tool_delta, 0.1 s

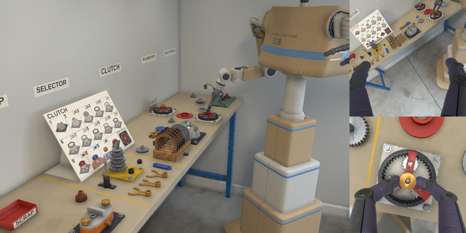R 207 586 1857, -36 93 9, 24 0 97, 24, tips 0 -20 146, 0 20 146. L 574 168 1131, -67 53 52, 73 32 61, 126, tips 0 75 146, 0 -74 147. Base. Camera 1511, 0 32 95, 100 0 0

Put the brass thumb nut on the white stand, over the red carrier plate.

R499500502500500500485t500512495i500483493 L500500500
